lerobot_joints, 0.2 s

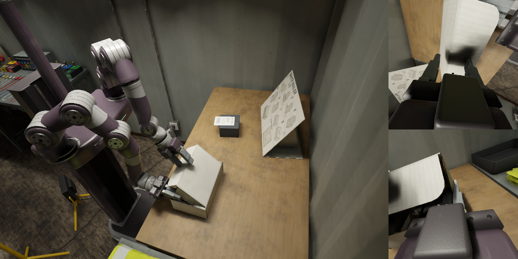R joints -26 66 74 50 32 -95 11, 473 -118 108, 99 -10 -5, -11 -99 -11, 6. L joints -34 35 29 101 60 -20 -117, 463 -6 191, 50 2 -86, -86 0 -50, 62. Torso joints 848. Base. Camera 802 -521 928, -34 66 -67, 93 35 -13
{"right_j1.pos": -26.4, "right_j2.pos": 65.6, "right_j3.pos": 74.0, "right_j4.pos": 49.7, "right_j5.pos": 32.4, "right_j6.pos": -94.8, "right_j7.pos": 11.1, "right_grip.pos": 7, "left_j1.pos": -34.4, "left_j2.pos": 35.3, "left_j3.pos": 29.0, "left_j4.pos": 101.3, "left_j5.pos": 59.6, "left_j6.pos": -20.4, "left_j7.pos": -117.0, "left_grip.pos": 65, "t1.pos": 848.1, "forward.pos": 0.0, "left.pos": 0.0, "turn_left.pos": 0.0}

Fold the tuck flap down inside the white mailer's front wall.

{"right_j1.pos": -26.5, "right_j2.pos": 65.1, "right_j3.pos": 73.9, "right_j4.pos": 50.0, "right_j5.pos": 32.7, "right_j6.pos": -94.5, "right_j7.pos": 11.0, "right_grip.pos": 0, "left_j1.pos": -33.5, "left_j2.pos": 38.4, "left_j3.pos": 28.8, "left_j4.pos": 98.6, "left_j5.pos": 59.1, "left_j6.pos": -20.0, "left_j7.pos": -117.3, "left_grip.pos": 66, "t1.pos": 848.1, "forward.pos": 0.0, "left.pos": 0.0, "turn_left.pos": 0.0}
